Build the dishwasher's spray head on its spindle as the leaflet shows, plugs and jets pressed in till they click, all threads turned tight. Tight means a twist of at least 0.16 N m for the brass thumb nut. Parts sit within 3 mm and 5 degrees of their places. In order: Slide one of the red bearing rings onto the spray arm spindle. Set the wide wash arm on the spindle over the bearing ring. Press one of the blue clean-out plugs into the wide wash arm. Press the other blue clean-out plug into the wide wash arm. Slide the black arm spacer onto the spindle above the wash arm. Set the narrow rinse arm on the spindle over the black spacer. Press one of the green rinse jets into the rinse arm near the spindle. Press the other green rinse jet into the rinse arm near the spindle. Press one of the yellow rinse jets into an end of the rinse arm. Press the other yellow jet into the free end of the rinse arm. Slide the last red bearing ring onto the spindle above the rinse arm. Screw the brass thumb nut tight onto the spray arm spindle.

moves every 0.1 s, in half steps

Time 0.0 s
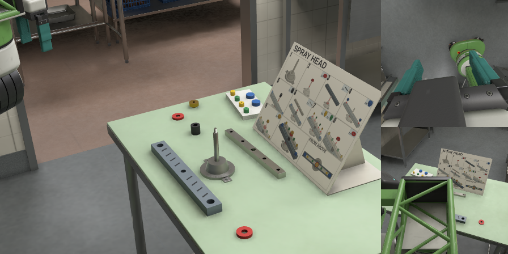C528 R389636624500600500569500428094e319592582

hold
Re500510506
Re498526512
Re500538518
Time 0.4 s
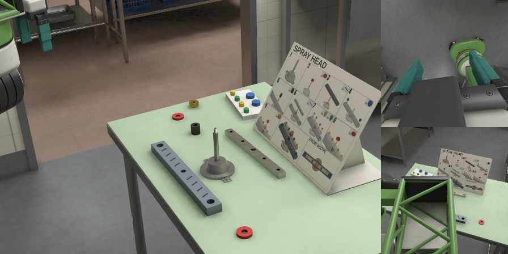C528 R389636624500600500569500428094e319595584

R500504500500500500462e502546522
R502530506e502556524
R506562512
R510588514498502502500
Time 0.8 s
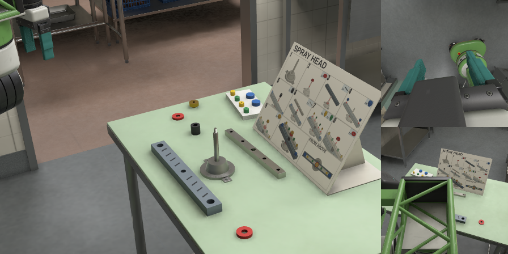C528 R390643625500600500569500428083e319606588

R512600514498502504500
R516606514498504504500e512554522
R520604510496504504500e514550522
R524602506494506506500e522556528
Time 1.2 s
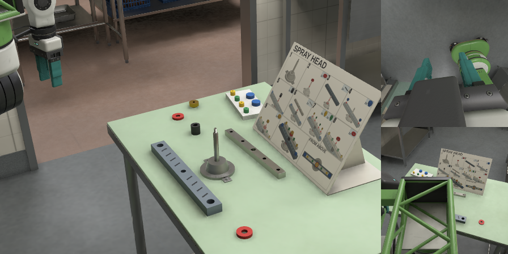C528 R394667628497600497567500426056e322617593

R530602502494506506500
R538600494496506506500
R544596488496504506500
R554588478496506506500
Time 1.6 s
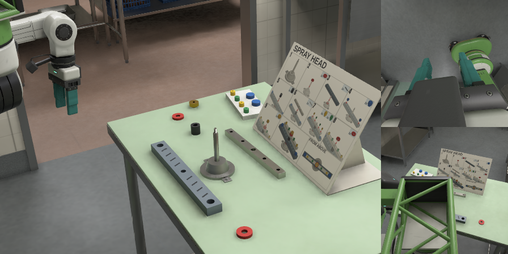C528 R402688627492599493564500423056e329630599

R564578468496506506500
R574562457496506506500
R580548451496504506500
R584532445496504506500
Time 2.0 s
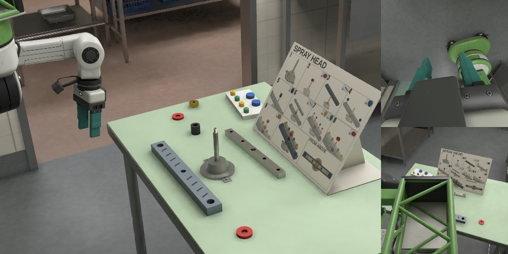C528 R418701618487599490561501421056e342639608

R584520439494506506500e586518541
R586512435494506506500e590512539
R586506435496506506500
R585500433496506506500e600510529
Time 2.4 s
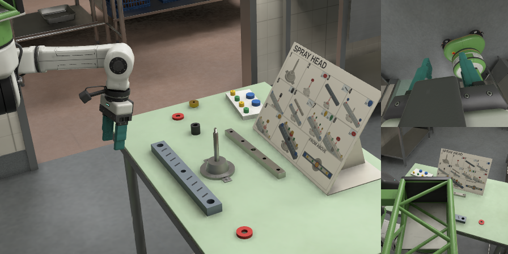C528 R436703604481597488558501418056e362643616

R585496433494506506500e606484529
R585494433494504506500e610480523
R585490433496504506500e612492513
R583490431496506506500e612506503
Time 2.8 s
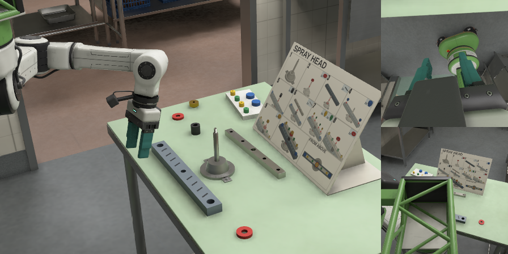C528 R454702589476596485555501416056e386641620

R583490431496506506500e612508495
R583490431494506506500e614506487
R585490433494506506500e612502481
R585492433496504506500
